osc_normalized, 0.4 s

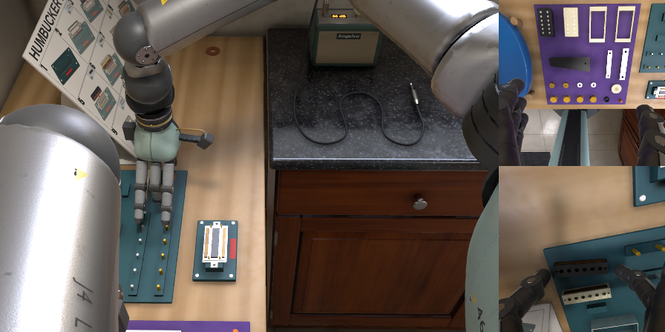R 528 -455 28, 0 1 -100, 3 100 1, 76, tips 0 -47 145, 23 99 133, 0 46 147, -23 101 130. L 485 -28 256, 0 0 -100, 0 -100 0, 126, tips 0 76 145, 23 -74 147, 0 -74 147, -23 -74 147. Base. Camera 311 150 769, 7 -66 -75, -100 -10 0

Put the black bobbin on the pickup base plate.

[0.003, -0.002, -0.051, 0.000, 0.000, 0.000, -0.04, 0.000, 0.028, 0.000, 0.000, 0.000, 0.000, 0.000, -0.042, 0.000, 0.000, 0.000, 0.000, 0.000, 0.000, 0.000, 0.000, 0.000, 0.000, -1.00, 0.000, 0.000, 0.000, 0.000, 0.000, 0.000, 0.000, 0.000, 0.000, 0.000, 0.000, 0.000, 0.000, 0.000, 0.000]
